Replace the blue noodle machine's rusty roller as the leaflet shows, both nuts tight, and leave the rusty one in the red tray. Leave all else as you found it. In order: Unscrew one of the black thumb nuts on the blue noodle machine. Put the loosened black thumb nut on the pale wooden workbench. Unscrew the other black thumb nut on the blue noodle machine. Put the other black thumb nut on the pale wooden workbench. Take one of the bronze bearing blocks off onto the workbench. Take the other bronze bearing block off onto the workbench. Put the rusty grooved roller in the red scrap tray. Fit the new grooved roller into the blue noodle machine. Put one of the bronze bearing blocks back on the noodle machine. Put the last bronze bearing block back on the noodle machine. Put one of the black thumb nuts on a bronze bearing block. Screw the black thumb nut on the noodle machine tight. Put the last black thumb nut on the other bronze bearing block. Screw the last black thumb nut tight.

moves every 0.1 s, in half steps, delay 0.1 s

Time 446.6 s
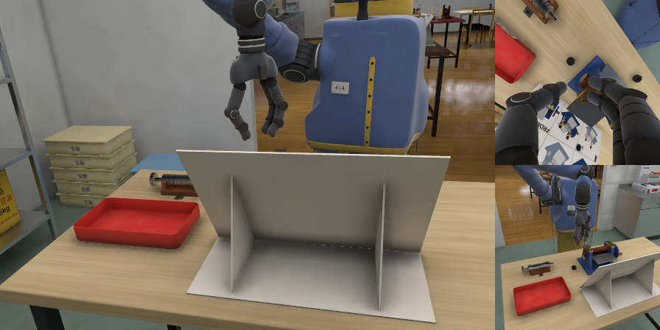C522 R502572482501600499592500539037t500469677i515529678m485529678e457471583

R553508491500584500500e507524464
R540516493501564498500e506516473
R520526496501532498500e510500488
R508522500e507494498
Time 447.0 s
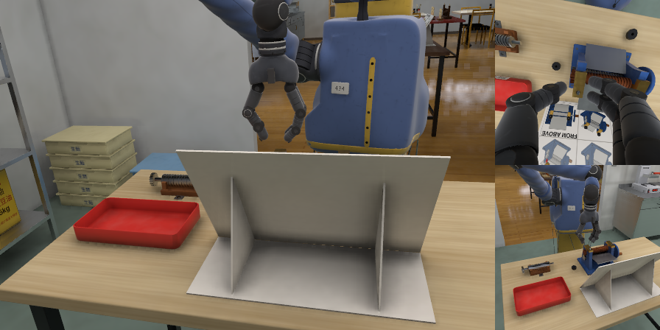C522 R512574480500600500598500480037t500469677i515529678m485529678e459475576

hold
R501498503500500500500
R502498501
hold
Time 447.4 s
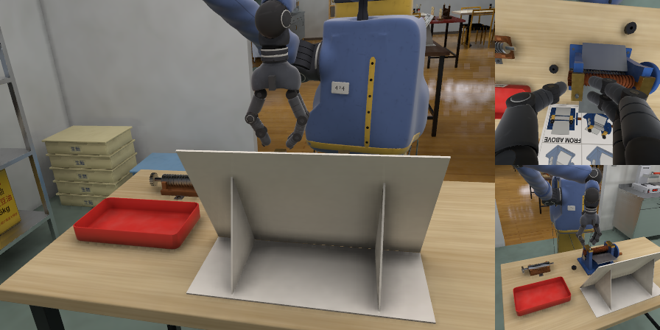C522 R513577480501600500597499476037t500469677i515529678m485529678e461473576

R504508499e503500499
R503522499499498502500e511492497
R503528499e510494495
R504528501e500506494
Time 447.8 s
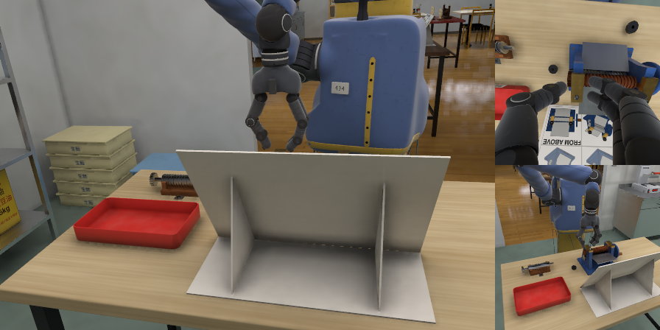C522 R513579479500600500597500476037t500469677i515529678m485529678e462472576

R502520501
hold
R502498501
hold
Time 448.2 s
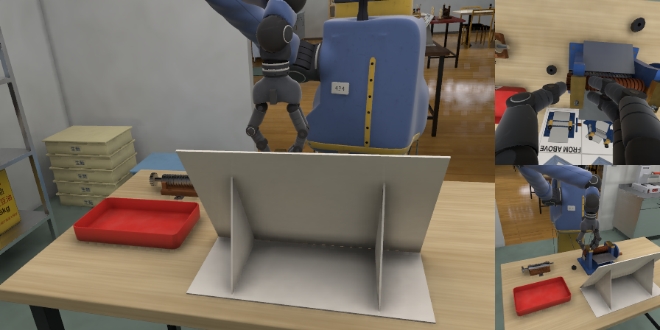C522 R513585479500600500597500477037t500469677i515529678m485529678e462473575

Rt500502500i500499500m500499500
Rt500506500i500495500m500495500
hold
Rt500506500i500495500m500495500
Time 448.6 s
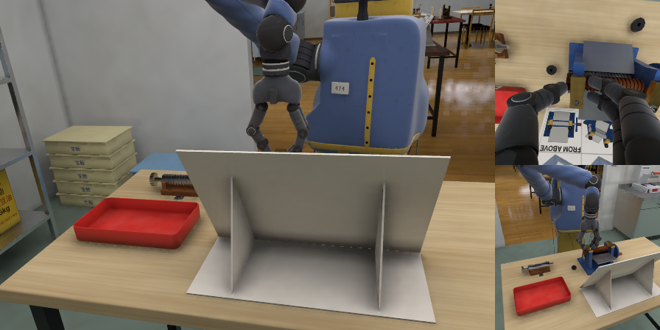C522 R513585479500600500597500477034t500471677i515527678m485528678e462473575

Rt500506500i500495500m500495500
Ri500495500m500495500
Rt500506498i500496499m500496499
Rt500515493i500489496m500489496
